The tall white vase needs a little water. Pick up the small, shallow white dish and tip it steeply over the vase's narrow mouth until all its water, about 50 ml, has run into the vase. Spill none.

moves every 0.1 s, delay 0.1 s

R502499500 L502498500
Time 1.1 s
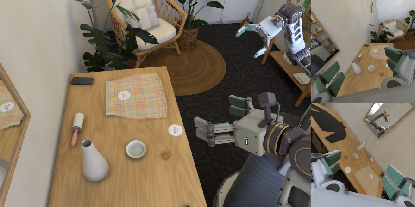C546 R600638470420543459442460571112e705687528 L538609345442539571578504562112e575680269

L501501501
L500504503
L495514508500499500500
L490525515499497499500
L486535521499497498500
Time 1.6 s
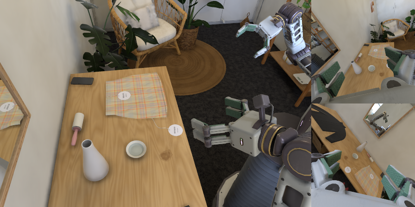C546 R600638470420543459442460571112e705687528 L534617349440540569577503564112e575685270

L484539523499497498500
L483541524499496499500
L483541525499496499500
L483541525499497498500
L483541525499497498500
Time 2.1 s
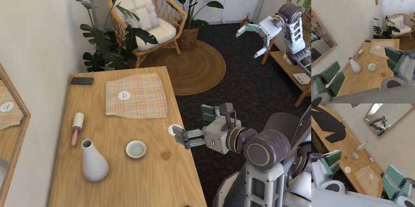C546 R600638470420543459442460571112e705687528 L524640363437543565573502569112e576698271

L483541525499496498500e508509497
L483541526499496499500
L483540526499497499500
L482540526499497499500
L481541525499497498500
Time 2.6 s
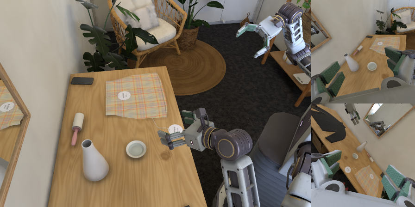C546 R600638470420543459442460571112e705687528 L515661376435546561569501573112e579701270

L482541525499496498500
L482540525499496499500
L482540525499497499500
L483539523499497499500e490467499
L485534520499497499500
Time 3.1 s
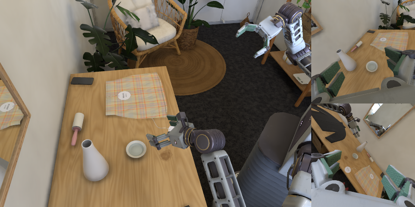C546 R600638471420543459442460571112e705687528 L504684390433549555564501577112e576691269

L486531519499497499500
L488527516499497499500
L489523512
L489521511500498500500e488454513
L489524513500497499500e484454521
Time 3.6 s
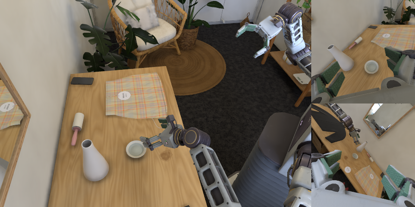C546 R600638471420543459442460571112e705687528 L497700398431551552560500580112e570667273

L488528516499497499500
L487531518499497499500
L486533518499497499500
L486534517499497499500
L487534516499497499500
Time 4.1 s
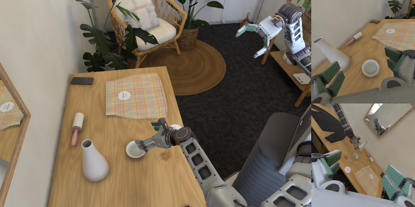C546 R600638471420543459442460571112e705687528 L489721408430555546555500583112e559651291

L487537516499496498500
L487540515499496498500e479500543
L487541514499496498500e481503543
L489538512499496499500e484503542
L492531508499496499500e488504535
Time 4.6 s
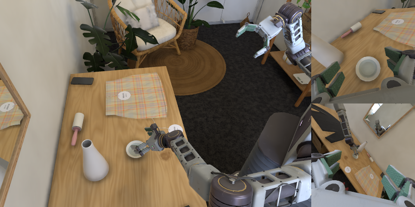C546 R600638471420543459442460571112e705686528 L483743416429558540549500587112e549651312

L495522504e492502527
L497510502500499500500e496498518
L498503500500499500500e498497513
hold
hold
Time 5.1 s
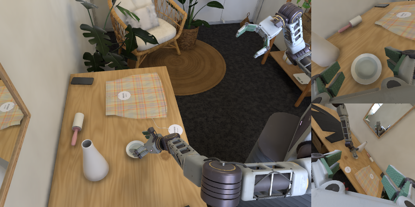C546 R600638471420543459442460571112e705687528 L481749416429559538547500588112e547651319

hold
L501498500
L501497500
L502496500
hold
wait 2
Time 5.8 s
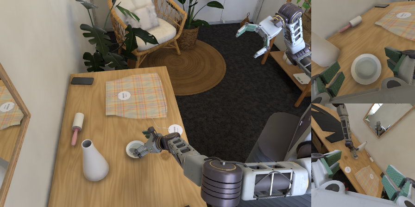C546 R600638471420543459442460571112e705687528 L482748417429559538547500588112e547651319

L503495496
L506490490500499499500
L509481480499497498500
L512474471499496498500
L513474466499496498500e516485467
L512477463499495497500
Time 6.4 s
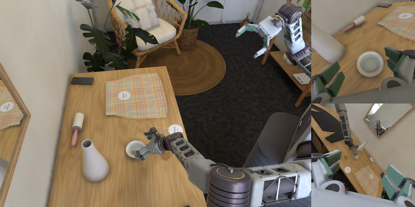C546 R600638471420543459442460571112e705687528 L486740407429561534543500590112e553645306

L509480464499495497500
L508483465499496498500
L507485467499497498500
L506488470499497499500
L505490472499497499500e516520469
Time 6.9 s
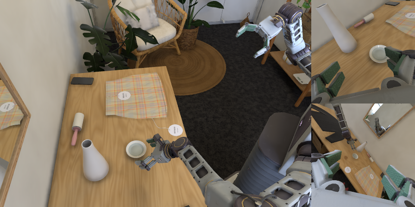C546 R600638471420543459442460571112e705687528 L490731388429564529537499593112e563647286

L504493479499498499500e512522476
L503495488499499499500e506514488
L502496494e502503497
hold
L501498499
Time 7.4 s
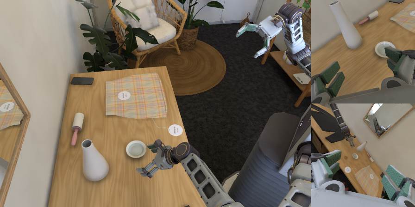C546 R600638470420543459442460571112e705687528 L491728381429566527535500594112e568654278

hold
hold
hold
hold
L502498498
hold
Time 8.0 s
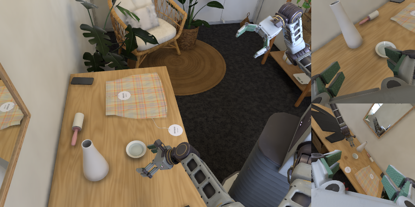C546 R600638471420543459442460571112e705687528 L491728381429566527535500594112e568654278

hold
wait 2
L500498499
L499498497500499500500
L499498495
L498498494500498501500
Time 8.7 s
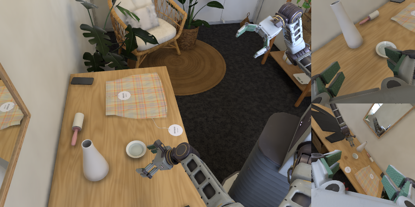C546 R600638471420543459442460571112e705687528 L491728380429566526534500594112e568655278

L497498492501498501500
L496499491501498500500
L495499490500497500500
L495500489500497501500
L495500488501497501500
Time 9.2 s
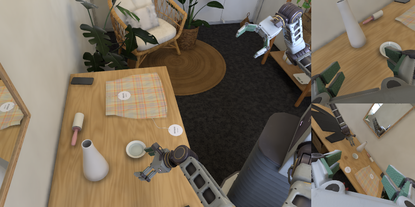C546 R600638470420543459442460571112e705687528 L488729376428565523530500595112e569658275

L494500487501496500500
L494501486501496500500e502511496
L494503486501496500500e503516494
L495504488501496500500e502518495
L495506489501497500500e502519496
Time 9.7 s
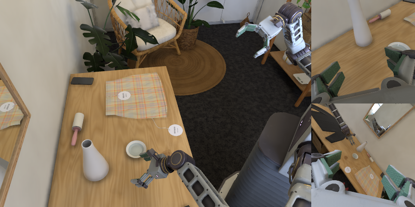C546 R600638470420543459442460571112e705687528 L484731369426564520524497597112e571664273

L495505490501497500500e502519496
L497507491501496499500e502523496
L497507493501497499500e501525497
L498510496501497499500
L497508499
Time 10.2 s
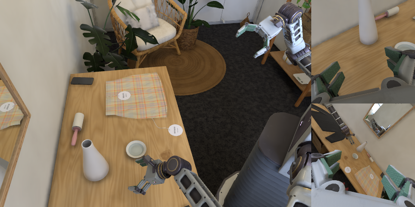C546 R600638470420543459442460571112e705687528 L481735365426565517518495598112e572673271

L498511501501498499500
L499510505e497527505
L500510508501499499500e496524506
L500509511501500499500e495523508
L501510513e495524509
